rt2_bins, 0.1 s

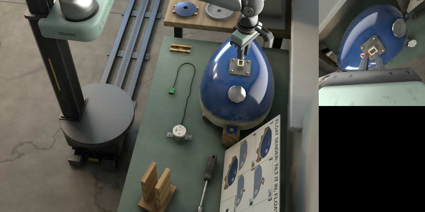R 722 -214 276, 0 1 -100, -54 -84 -1, 18. Camera 680 -1315 1399, -14 59 -80, 98 19 -4

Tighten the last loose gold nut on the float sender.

0 126 126 128 128 128 166 213
